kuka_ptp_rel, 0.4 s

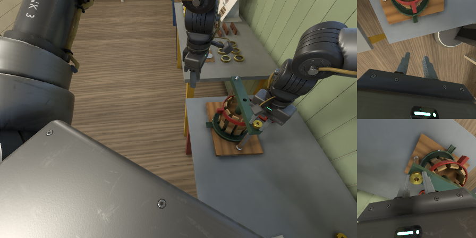R joints 107 10 -111 100 -70 14 18, 505 -78 232, 0 0 -100, 32 95 0, 29. L joints 120 23 -115 104 -70 23 85, 520 182 312, 0 -1 -100, -99 -10 0, 34. Torso joints 739. Base. Camera 114 34 684, 50 27 -82, 47 -88 0

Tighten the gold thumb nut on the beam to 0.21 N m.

R: PTP_REL {A1 -0.20, A2 0.14, A3 0.35, A4 0.31, A5 -0.38, A6 -0.38, A7 45.38}
R: GRIP(0.0)
